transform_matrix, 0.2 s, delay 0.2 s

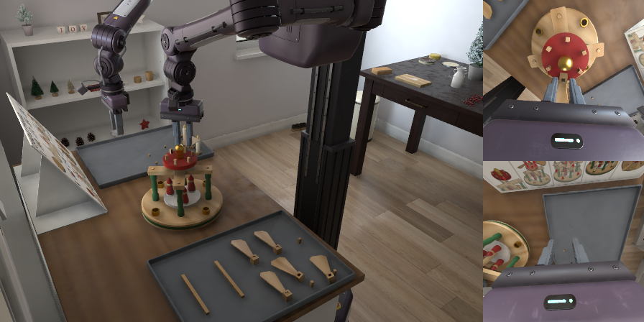R 536 -299 169, 0 0 -100, -1 -100 0, 34. L 425 -51 202, 0 0 -100, 71 -70 0, 23. Base. Camera 884 911 747, -49 -71 -50, -83 56 2
right matrix: 1.000 -0.008 0.003 0.536 -0.008 -1.000 0.000 -0.299 0.003 0.000 -1.000 0.169; gripper: 0.034
left matrix: 0.699 0.715 0.000 0.425 0.715 -0.699 0.001 -0.051 0.000 -0.001 -1.000 0.202; gripper: 0.023
base: 0.000 0.000 0.000

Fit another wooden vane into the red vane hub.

right matrix: 1.000 -0.008 0.003 0.535 -0.008 -1.000 -0.001 -0.299 0.003 0.001 -1.000 0.169
left matrix: 0.607 0.795 0.000 0.423 0.795 -0.607 0.004 0.007 0.003 -0.003 -1.000 0.229; gripper: 0.030
